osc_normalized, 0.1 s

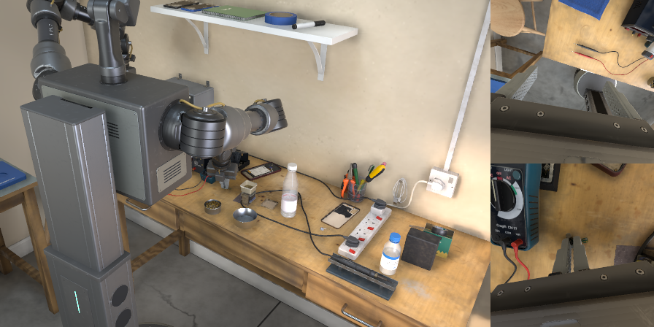R 551 -14 17, 36 11 -93, 28 -96 0, 6. L 479 414 319, 0 0 -100, 0 -100 0, 110. Base. Camera -728 -837 950, 76 44 -48, 51 -86 3

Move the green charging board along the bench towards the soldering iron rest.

[-0.029, -0.001, 0.068, 0.000, 0.000, 0.000, 0.90, 0.000, 0.000, 0.000, 0.000, 0.000, 0.000, -1.00, 0.000, 0.000, 0.000]
